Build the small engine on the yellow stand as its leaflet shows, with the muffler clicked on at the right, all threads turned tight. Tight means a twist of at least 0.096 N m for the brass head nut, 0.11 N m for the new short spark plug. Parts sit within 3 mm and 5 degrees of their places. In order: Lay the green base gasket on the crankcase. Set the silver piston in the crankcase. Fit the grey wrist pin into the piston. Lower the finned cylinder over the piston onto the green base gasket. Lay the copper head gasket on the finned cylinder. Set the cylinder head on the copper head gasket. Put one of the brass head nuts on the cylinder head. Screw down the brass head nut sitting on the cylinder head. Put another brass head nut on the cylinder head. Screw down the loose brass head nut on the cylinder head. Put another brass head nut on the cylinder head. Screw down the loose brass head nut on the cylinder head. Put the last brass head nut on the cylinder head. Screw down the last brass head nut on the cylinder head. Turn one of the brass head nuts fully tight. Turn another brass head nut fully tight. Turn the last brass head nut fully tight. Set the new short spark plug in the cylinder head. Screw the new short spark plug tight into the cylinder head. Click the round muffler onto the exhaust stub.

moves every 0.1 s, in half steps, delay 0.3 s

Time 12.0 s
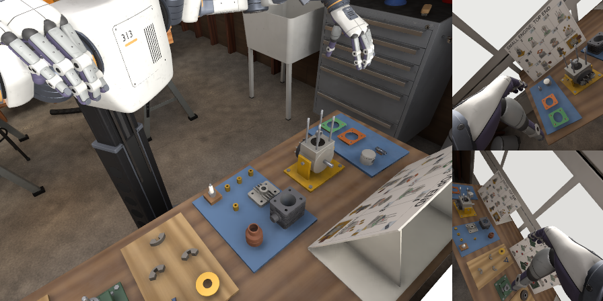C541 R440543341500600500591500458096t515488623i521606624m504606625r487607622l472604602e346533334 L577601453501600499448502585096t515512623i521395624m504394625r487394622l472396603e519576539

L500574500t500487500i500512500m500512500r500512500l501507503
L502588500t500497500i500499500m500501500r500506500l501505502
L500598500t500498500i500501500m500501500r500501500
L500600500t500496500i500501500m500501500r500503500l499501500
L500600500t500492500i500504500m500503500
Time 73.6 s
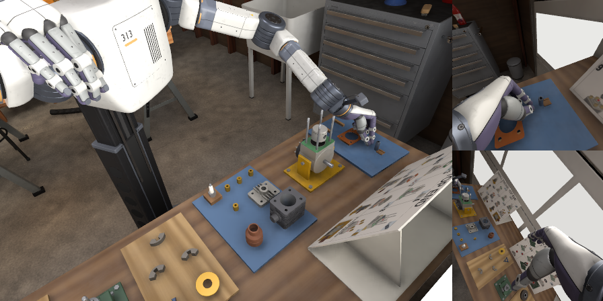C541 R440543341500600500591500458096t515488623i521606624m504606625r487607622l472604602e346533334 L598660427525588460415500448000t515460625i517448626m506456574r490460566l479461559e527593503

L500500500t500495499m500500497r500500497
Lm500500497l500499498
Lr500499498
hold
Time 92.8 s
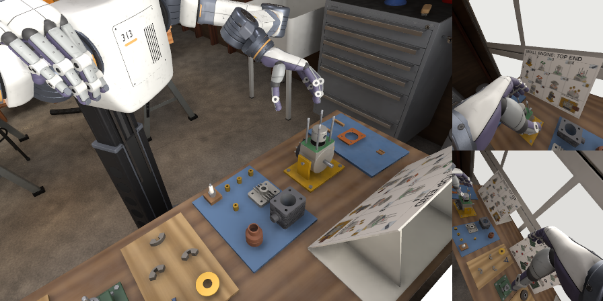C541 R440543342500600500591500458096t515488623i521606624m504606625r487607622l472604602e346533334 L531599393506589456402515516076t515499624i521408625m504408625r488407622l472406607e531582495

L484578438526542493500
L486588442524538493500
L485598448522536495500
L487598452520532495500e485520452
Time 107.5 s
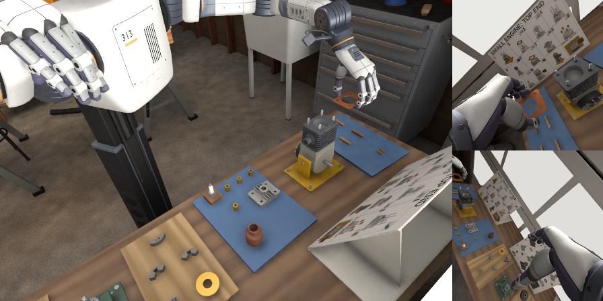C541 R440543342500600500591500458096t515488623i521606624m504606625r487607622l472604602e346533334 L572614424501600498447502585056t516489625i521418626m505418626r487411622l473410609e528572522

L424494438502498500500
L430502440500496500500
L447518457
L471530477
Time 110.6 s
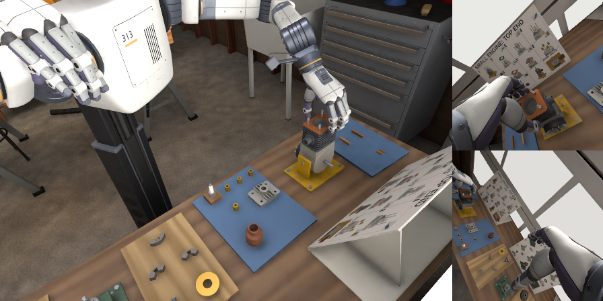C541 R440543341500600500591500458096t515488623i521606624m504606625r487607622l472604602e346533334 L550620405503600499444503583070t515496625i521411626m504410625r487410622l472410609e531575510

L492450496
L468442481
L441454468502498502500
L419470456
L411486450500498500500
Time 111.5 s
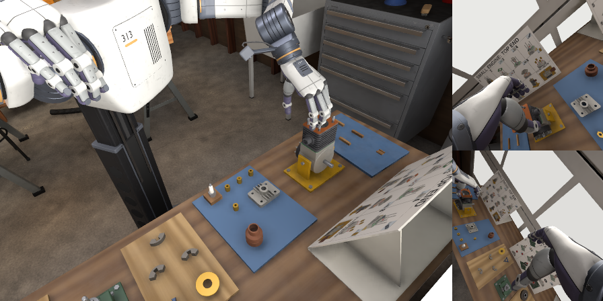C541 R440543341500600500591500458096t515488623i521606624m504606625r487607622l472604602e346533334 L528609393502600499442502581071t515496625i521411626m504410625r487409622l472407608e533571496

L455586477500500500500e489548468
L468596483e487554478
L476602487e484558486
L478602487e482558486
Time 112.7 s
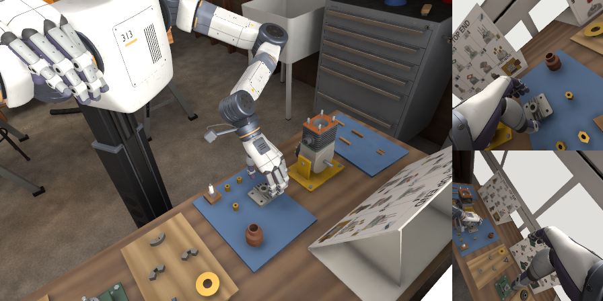C541 R440543341500600500591500458096t515488623i521606624m504606625r487607622l472604602e346533334 L509653383501600498440502580071t515496625i521411626m504410625r487409622l472407608e525596481

L500514500502498500500
L498530498
L498536498
L500532500
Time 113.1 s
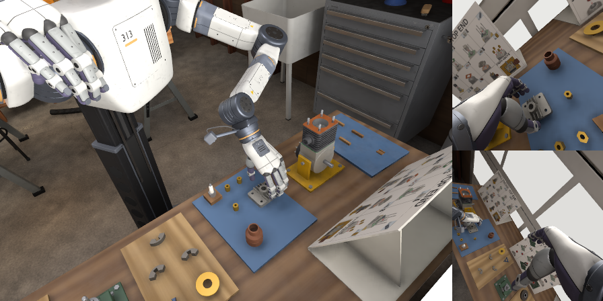C541 R440543342500600500591500458096t515488623i521606624m504606625r487607622l472604602e346533334 L509654383502600499440502580071t515496625i521411626m504410625r487409622l472407608e525597481

L500520500
hold
L500500500
hold
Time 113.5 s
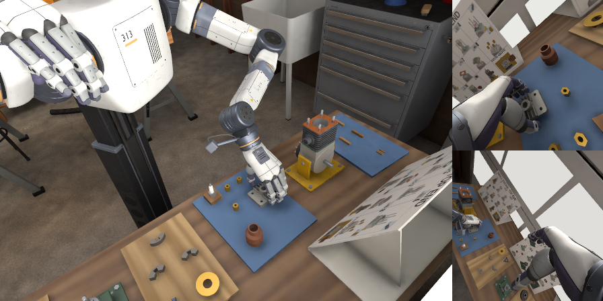C541 R440543341500600500591500458096t515488623i521606624m504606625r487607622l472604602e346533334 L509661383501600499440502580071t515496625i521411626m504410625r487409622l472407608e523600481

Lt501495500i500505500m500507500
L500500500500500502500t502486500i500509500m500508500
Li500509500m500508500
Li500509500m500507500
Lt501491499i501509499m500507500
Lt501490499
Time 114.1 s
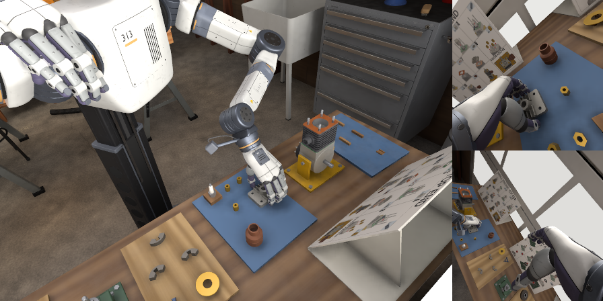C541 R440543341500600500591500458096t515488623i521606624m504606625r487607622l472604602e346533334 L509661383501600499440501580055t516487625i521417626m504417625r487409622l472407608e523600481

Lt501489499
hold
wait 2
L502468500e510480500
L506436502e518462502
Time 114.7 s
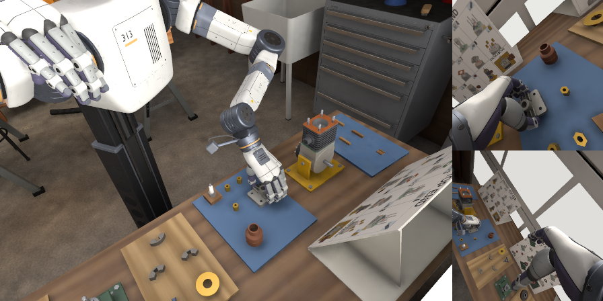C541 R440543341500600500591500458096t515488623i521606624m504606625r487607622l472604602e346533334 L509661383501600499440501580054t517488625i522420626m504419626r487409622l472407608e523600481

L518410508e524450511
L528400517e525444521
L535396521e525438523
L536396519500502500500e523438525
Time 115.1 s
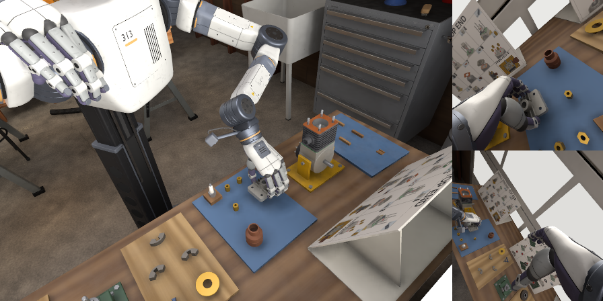C541 R440543341500600500591500458096t515488623i521606624m504606625r487607622l472604602e346533334 L510650383501600499440501580054t517488625i522420626m504419626r487409622l472407608e526594482

L536396519e519440525
L537398521e517438528
L545402525
L555412529
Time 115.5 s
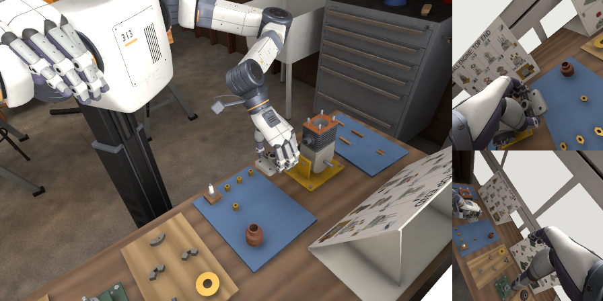C541 R440543341500600500591500458096t515488623i521606624m504606625r487607622l472604602e346533334 L519626388501600499440501580054t517488625i522420626m504419626r487409622l472407608e531582487

L571434538502502500500
L587454546
L595476553500502500500
L591492550
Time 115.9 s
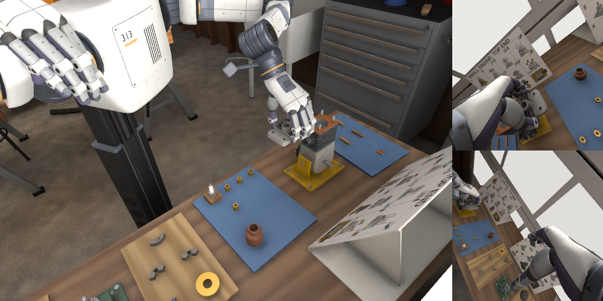C541 R440543341500600500591500458096t515488623i521606624m504606625r487607622l472604602e346533334 L531610395501600500441501581054t517488625i522420626m504419626r487409622l472407608e533571495

L573508540
L547516525
L522514513500502500500e498500514
hold
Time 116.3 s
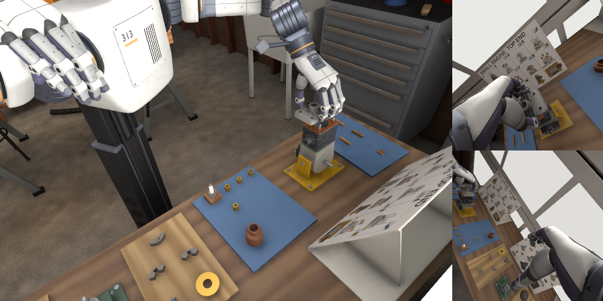C541 R440543342500600500591500458096t515488623i521606624m504606625r487607622l472604602e346533334 L548609404501600499442501581054t517488625i522420626m504419626r487409622l472407608e532570507

L500500500
hold
hold
L500502498504500498500
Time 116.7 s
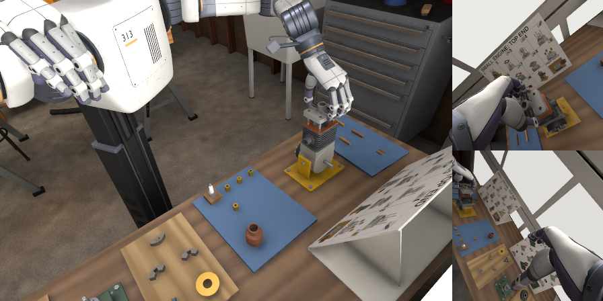C541 R440543341500600500591500458096t515488623i521606624m504606625r487607622l472604602e346533334 L549610405501600499442501582054t517488625i522420626m504419626r487409622l472407608e532571509

L500506496506500496500
L500512496506500496500
L500516498
L500520500
L500522502
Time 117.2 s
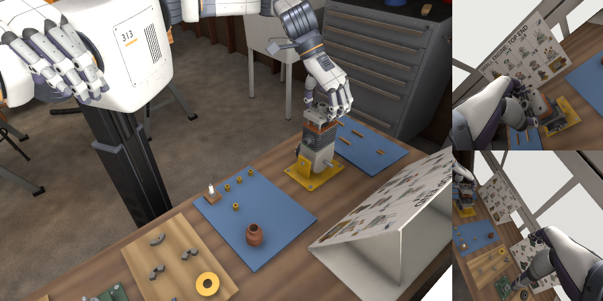C541 R440543342500600500591500458096t515488623i521606624m504606625r487607622l472604602e346533334 L550611405502600502442500582054t517488625i522420626m504419626r487409622l472407608e532570507

L500522502
L500520500
L500512498
hold
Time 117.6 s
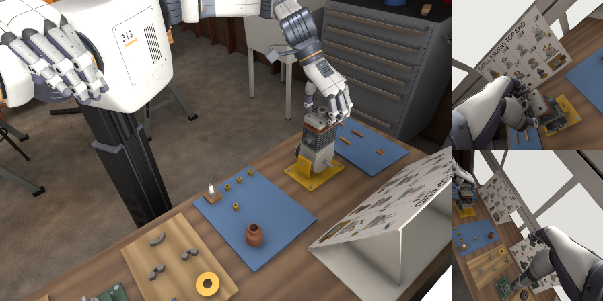C541 R440543342500600500591500458096t515488623i521606624m504606625r487607622l472604602e346533334 L550616405503600503442499582054t517488625i522420626m504419626r487409622l472407608e532573507

hold
L498502500502500500500
hold
hold
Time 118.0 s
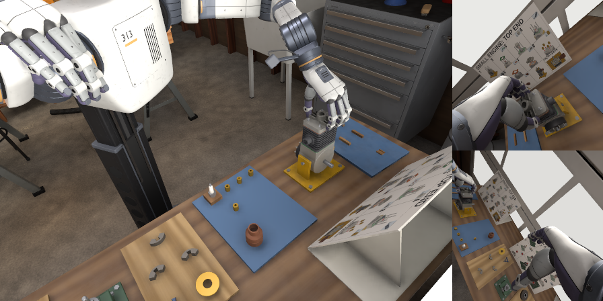C541 R440543342500600500591500458096t515488623i521606624m504606625r487607622l472604602e346533334 L550618405503600503442499582054t517488625i522420626m504419626r487409622l472407608e532573507

Lt500491500i500505500m500503500
Lt500497500i500502500m500501500
Lt500501500i500499500m500499500r500499500l500499500
L500502500t500503500i500497500m500497500r500496500l500497499
Lt500505500i500495500m500495500r500494500l500495498
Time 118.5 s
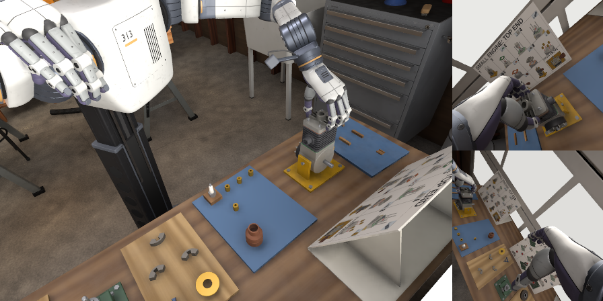C541 R440543342500600500591500458096t515488623i521606624m504606625r487607622l472604602e346533334 L550618405503600503442499582054t517489625i522419626m504419626r487409622l472407608e532573507

Lt499508500i500492500m500492500l500496498
Lt499504499m500494499r500501500l500501500
Li499497499m500497499r500505500l500504502
Li499500500r500506500l500505502
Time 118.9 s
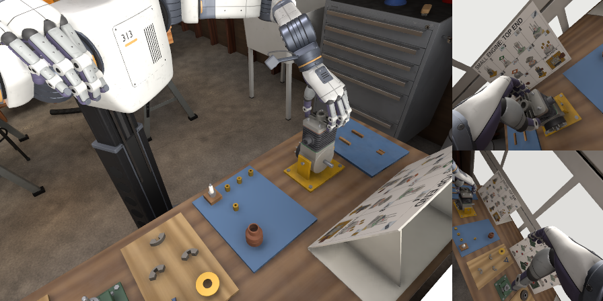C541 R440543341500600500591500458096t515488623i521606624m504606625r487607622l472604602e346533334 L550618405503600504442499582066t517494625i522414626m504413626r487404622l472403606e532573507

Lt499500500
Ll500501501
hold
hold
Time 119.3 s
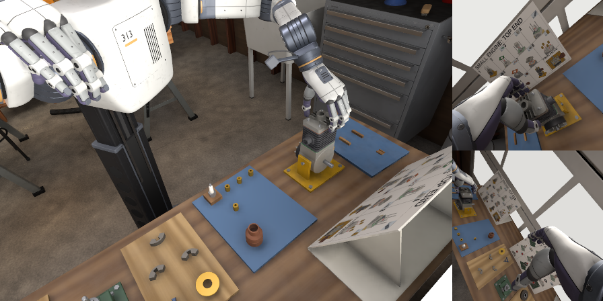C541 R440543341500600500591500458096t515488623i521606624m504606625r487607622l472604602e346533334 L550618405503600504442499582070t516496624i521411626m504410625r487410622l472409608e532573506

hold
Lt500502500i500497500m500506499r500502499
Lt500507500i498492500m500522491r500518496l501506501
Lt500512500i496487499m501541469r501541479l504532498
Lt500514499i495488498m502537456r502545456l507550477
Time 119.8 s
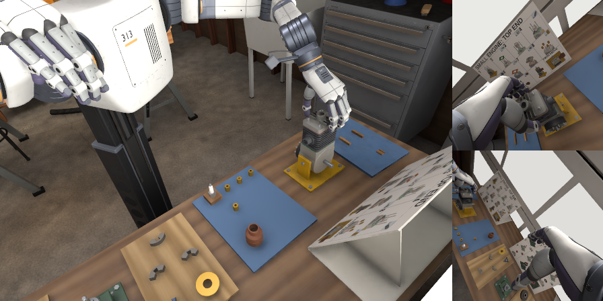C541 R440543341500600500591500458096t515488623i521606624m504606625r487607622l472604602e346533334 L550618405503600504442499582070t515496624i521410626m504412625r487411622l473410609e532573506

Li496492498m502531458r503532452l504539455
Li498497499m502524464r502514463l501514456
Lm502521470l499500477
Lm501503492l500499492
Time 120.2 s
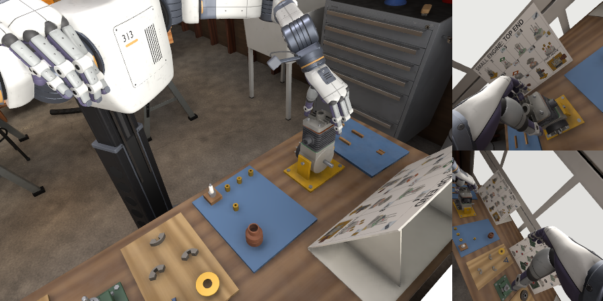C541 R441544340500600500591501458096t515488623i521606624m504606625r487607622l472604602e346533334 L552619402503600503443499582079t515509624i516396624m504434605r489456590l479456596e532573505

Lm500501499l500499497
Ll501500498
Lm500500501l501500499
hold
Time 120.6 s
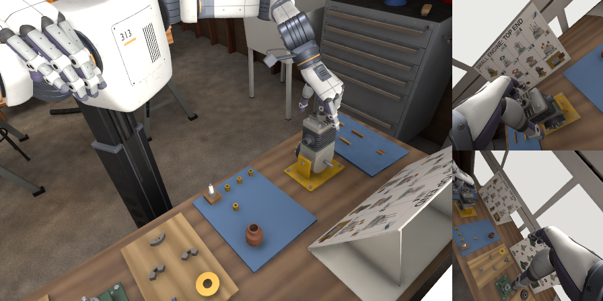C541 R439543343500600499591499458096t515488623i521606624m504606625r487607622l472604602e346533334 L549617406503600503442499582071t515512623i515395624m506457573r490460567l478461561e532573507

hold
hold
hold
hold
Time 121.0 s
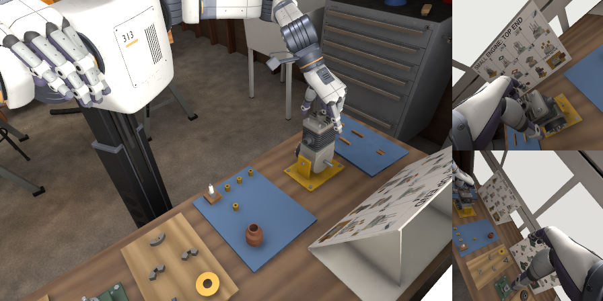C541 R440543342500600500591500458096t515488623i521606624m504606625r487607622l472604602e346533334 L549618405503600503442499582071t515512623i515395624m506457574r490460567l479461560e532573506

hold
hold
hold
hold
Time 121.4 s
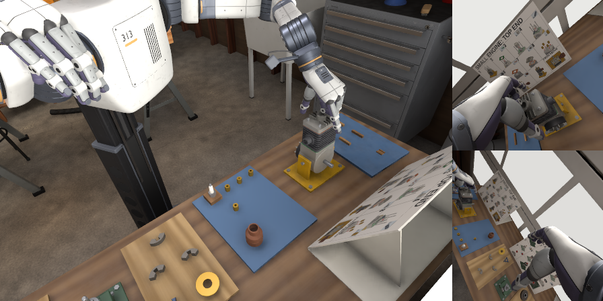C541 R440543341500600500591500458096t515488623i521606624m504606625r487607622l472604602e346533334 L550618405503600504442499582071t515512623i515395624m506457574r490460567l479461560e532573507

hold
hold
hold
hold
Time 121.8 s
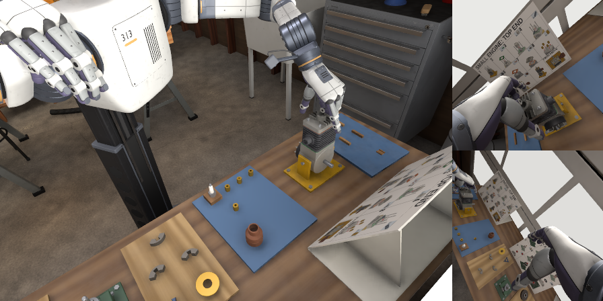C541 R440543342500600500591500458096t515488623i521606624m504606625r487607622l472604602e346533334 L550618405503600504442499582071t515512623i515395624m506457574r490460567l479461560e532573507

L496472502t500485501i500515501
L488448500500496500500t500484501i500517501
L458446499498486500500t500486500i500514500
L424466498498474500500t500488500i500513500e504478484
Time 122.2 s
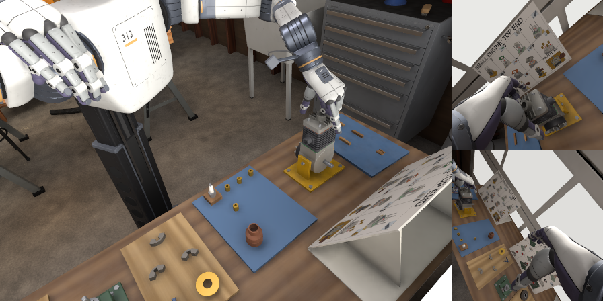C541 R440543342500600500591500458096t515488623i521606624m504606625r487607622l472604602e346533334 L550618405503600504442499582070t515511623i515395624m506457574r490460567l479461560e532573507

L402486497498468500500t500485500i500514500
L398504497498466502500t500485500i500513500
L406538498498468502500t500489500i500512500
L422564498498472502500t500491500i500509500
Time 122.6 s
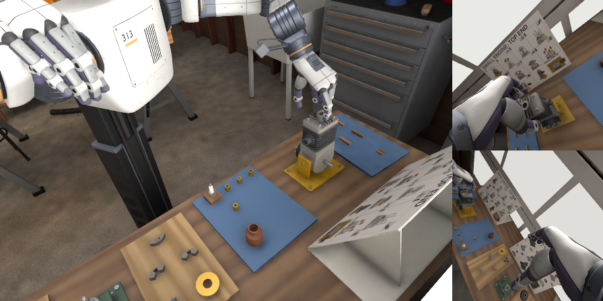C541 R440543342500600500591500458096t515488623i521606624m504606625r487607622l472604602e346533334 L536608405503600502430500572035t515488624i515420625m506457574r490460567l479461560e533569503

L436584500500478502500t500493500i500504500
L444594501500482502500t500498500i500503500e491552466
L448598501500484500500t500501500i500500501
L450596499498484500500t500497499i500505499m500500499r500500499l500500499
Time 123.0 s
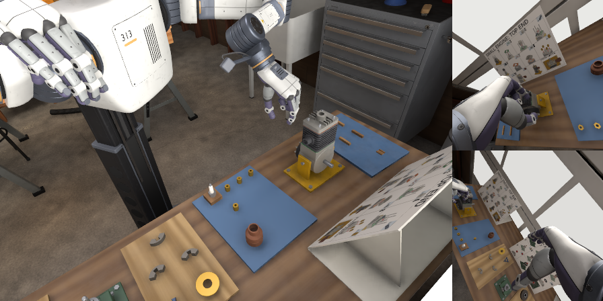C541 R440543341500600500591500458096t515488623i521606624m504606625r487607622l472604602e346533334 L521617404501600501418500558017t515476624i515432625m506457574r490460567l479461560e533576494

L450594499498484502500t500498500i500501500m500500501
L452590499500484502500t500496499i500504499m499500500e475562467
L462574499500486500500t500501500i500499500m500500501e479548471
L470556499500490500500t500497499i500504499m500500499
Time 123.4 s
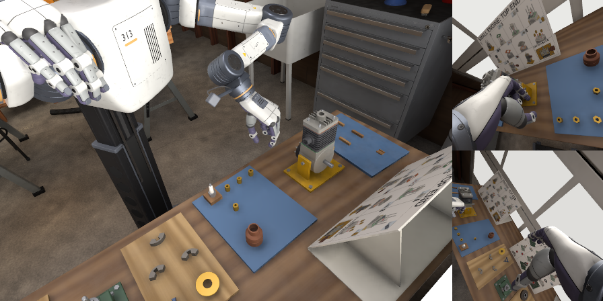C541 R440543341500600500591500458096t515488623i521606624m504606625r487607622l472604602e346533334 L510637404501600500412501548013t515474624i515434625m506457573r490460566l479461560e529589488

L484532500500494500500t501493499i501507499m500500497r500500497l500499498
Lt500490498i501510498l501500497
L500500500t499503501i499496501m500500502r500500501l500500501
Lm500500502r500500502l500500502
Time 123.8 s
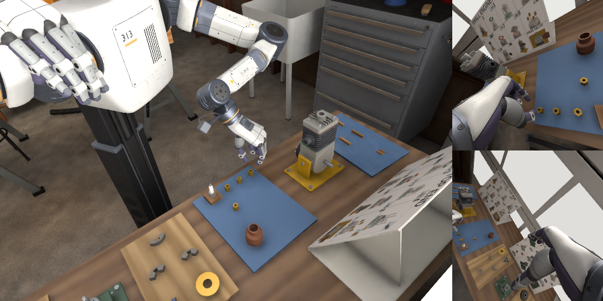C541 R440543341500600500591500458096t515488623i521606624m504606625r487607622l472604602e346533334 L502651404500600500408500540007t516470623i516438624m506457573r490460565l479461559e525598483

L500502500t500505502i499494502m500500502r500500502l500500502
L500514500r500500501
L498530500500498500500
L498536500
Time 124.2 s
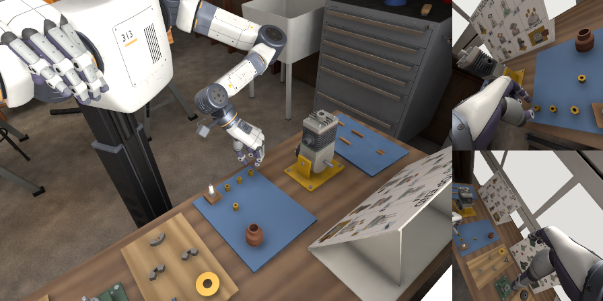C541 R440543341500600500591500458096t515488623i521606624m504606625r487607622l472604602e346533334 L502651404500600500408500539011t515472624i515435625m506457574r490460565l478461559e525598483

L500532502
L500518500
L500508500
hold
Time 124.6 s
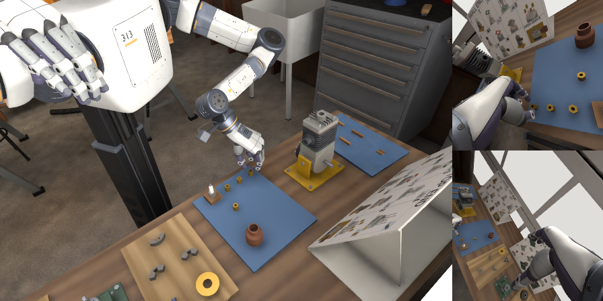C541 R440543341500600500591500458096t515488623i521606624m504606625r487607622l472604602e346533334 L502657404500600500408500539010t515471625i515435626m506457574r490460566l479461560e523601484

hold
Lt500494500i501507500
hold
Lt500494500i501508500
